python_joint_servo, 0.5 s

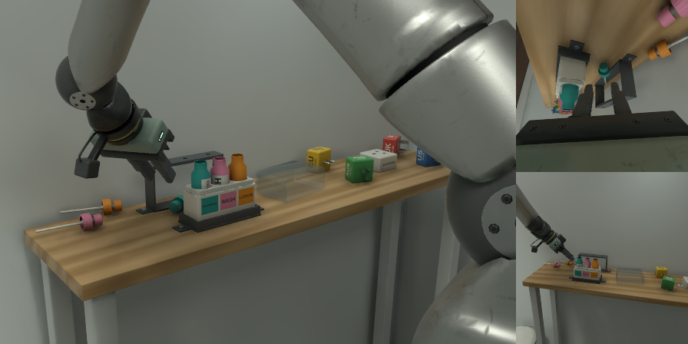R joints -18 41 -13 95 -51 43 -72, 655 -47 88, 30 -60 -74, 88 47 -4, 28. Torso joints 521. Camera -118 373 343, 75 -61 -28, -63 -78 1
arm.servo_j([-0.317, 0.724, -0.222, 1.656, -0.884, 0.751, -1.255])
arm.gripper.move(0.028)
torso.move(0.521)

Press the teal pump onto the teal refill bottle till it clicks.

arm.servo_j([-0.404, 0.837, -0.313, 1.656, -1.020, 0.720, -1.091])
